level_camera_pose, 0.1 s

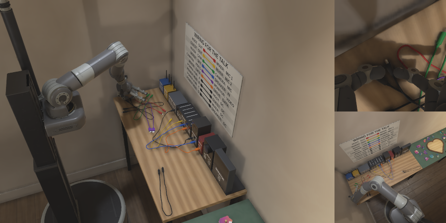R -288 1370 1801, 23 96 16, 96 -20 -18, 15, tips 0 -22 157, 30 124 158, 0 16 158, -30 120 161. Base. Camera 1382, -1 64 77, 100 1 0
R428842700523596516596480482015t500500500i500500500m500500500r500500500 B500500500

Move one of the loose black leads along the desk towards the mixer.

R428843700523596516596480481020t500499500i500501499m500504502r500503497
